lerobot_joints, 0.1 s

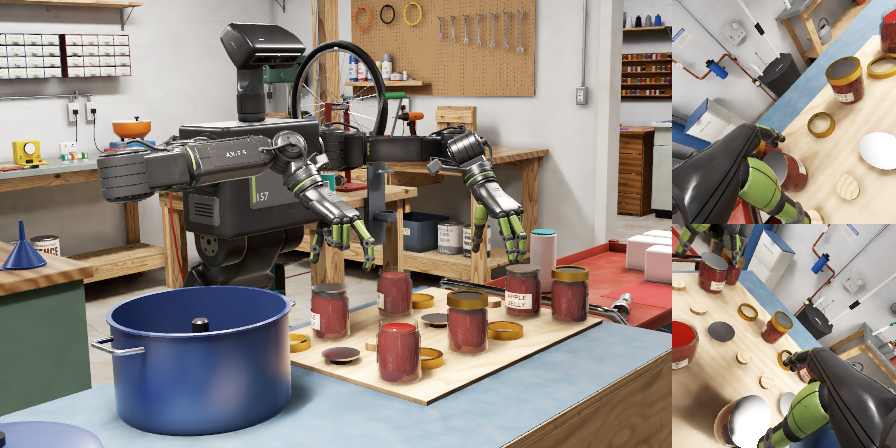R joints 96 55 -88 129 64 -76 63, 439 -156 1041, 0 -1 -100, 97 23 0, 96, tips 15 -10 124, 23 104 125, 6 104 125, -10 40 65, -21 40 59. L joints 88 45 -84 101 64 -68 46, 560 161 1019, 0 0 -100, -97 23 1, 96, tips 15 10 124, 24 -104 125, 6 -105 126, -10 -40 66, -22 -39 60. Torso joints 439. Base. Camera 1518 -1282 1383, -69 71 -17, 72 69 -3
{"right_j1.pos": 95.6, "right_j2.pos": 55.2, "right_j3.pos": -87.7, "right_j4.pos": 128.7, "right_j5.pos": 63.8, "right_j6.pos": -75.8, "right_j7.pos": 63.1, "right_grip.pos": 100, "right_thumb_x.pos": 15.0, "right_thumb_y.pos": -9.9, "right_thumb_z.pos": 123.6, "right_index_x.pos": 23.4, "right_index_y.pos": 104.2, "right_index_z.pos": 124.6, "right_middle_x.pos": 6.3, "right_middle_y.pos": 104.2, "right_middle_z.pos": 124.8, "right_ring_x.pos": -10.0, "right_ring_y.pos": 40.5, "right_ring_z.pos": 65.4, "right_little_x.pos": -21.4, "right_little_y.pos": 39.5, "right_little_z.pos": 59.2, "left_j1.pos": 88.0, "left_j2.pos": 44.9, "left_j3.pos": -83.9, "left_j4.pos": 100.5, "left_j5.pos": 63.7, "left_j6.pos": -68.0, "left_j7.pos": 46.1, "left_grip.pos": 100, "left_thumb_x.pos": 15.2, "left_thumb_y.pos": 10.1, "left_thumb_z.pos": 123.7, "left_index_x.pos": 24.2, "left_index_y.pos": -104.2, "left_index_z.pos": 124.7, "left_middle_x.pos": 6.1, "left_middle_y.pos": -104.6, "left_middle_z.pos": 125.8, "left_ring_x.pos": -9.9, "left_ring_y.pos": -40.4, "left_ring_z.pos": 66.2, "left_little_x.pos": -21.6, "left_little_y.pos": -39.4, "left_little_z.pos": 59.5, "t1.pos": 439.2, "forward.pos": 0.0, "left.pos": 0.0, "turn_left.pos": 0.0}

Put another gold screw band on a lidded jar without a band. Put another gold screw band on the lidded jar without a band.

{"right_j1.pos": 93.2, "right_j2.pos": 52.7, "right_j3.pos": -89.2, "right_j4.pos": 118.3, "right_j5.pos": 63.6, "right_j6.pos": -68.9, "right_j7.pos": 54.0, "right_grip.pos": 100, "right_thumb_x.pos": 15.1, "right_thumb_y.pos": -10.0, "right_thumb_z.pos": 123.6, "right_index_x.pos": 23.3, "right_index_y.pos": 104.2, "right_index_z.pos": 124.6, "right_middle_x.pos": 6.3, "right_middle_y.pos": 104.5, "right_middle_z.pos": 124.8, "right_ring_x.pos": -10.0, "right_ring_y.pos": 40.5, "right_ring_z.pos": 65.5, "right_little_x.pos": -21.1, "right_little_y.pos": 39.6, "right_little_z.pos": 59.6, "left_j1.pos": 86.5, "left_j2.pos": 42.6, "left_j3.pos": -85.9, "left_j4.pos": 112.3, "left_j5.pos": 53.4, "left_j6.pos": -82.0, "left_j7.pos": 73.8, "left_grip.pos": 100, "left_thumb_x.pos": 15.2, "left_thumb_y.pos": 10.2, "left_thumb_z.pos": 123.8, "left_index_x.pos": 24.1, "left_index_y.pos": -104.4, "left_index_z.pos": 125.4, "left_middle_x.pos": 6.1, "left_middle_y.pos": -104.8, "left_middle_z.pos": 125.7, "left_ring_x.pos": -10.0, "left_ring_y.pos": -40.4, "left_ring_z.pos": 65.7, "left_little_x.pos": -21.3, "left_little_y.pos": -39.5, "left_little_z.pos": 59.5, "t1.pos": 443.7, "forward.pos": 0.0, "left.pos": -0.2, "turn_left.pos": 0.0}
